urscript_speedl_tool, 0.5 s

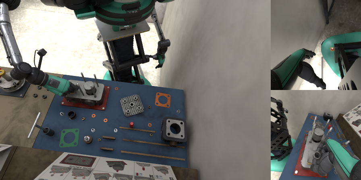R -285 659 375, 10 93 35, 93 4 -37, 13, tips 18 28 106, 17 66 108, 6 45 65, -10 42 57, -22 41 52. L 191 886 749, -48 76 44, -65 -65 40, 96, tips 15 12 123, 21 -106 124, 4 -106 125, -13 -107 122, -28 -104 102. Base. Camera 1522, 5 87 48, 100 -6 0

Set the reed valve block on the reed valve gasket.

speedl(in_tool([-0.006, 0.001, 0.015, 0.00, 0.00, 0.00]), a=5) # right
rq_move(255) # right
set_thumb([0.000, 0.000, 0.000]) # right
set_index([0.000, 0.000, 0.000]) # right
set_middle([0.000, 0.000, 0.000]) # right
set_ring([0.000, 0.000, 0.000]) # right
set_little([0.000, 0.000, 0.000]) # right
speedl(in_tool([0.000, 0.000, 0.000, 0.00, 0.00, 0.00]), a=5) # left
rq_move(0) # left
set_thumb([0.000, 0.000, 0.000]) # left
set_index([0.000, 0.000, 0.000]) # left
set_middle([0.000, 0.000, 0.000]) # left
set_ring([0.000, 0.000, 0.000]) # left
set_little([0.000, 0.000, 0.000]) # left
set_base([0.000, 0.000, 0.000])
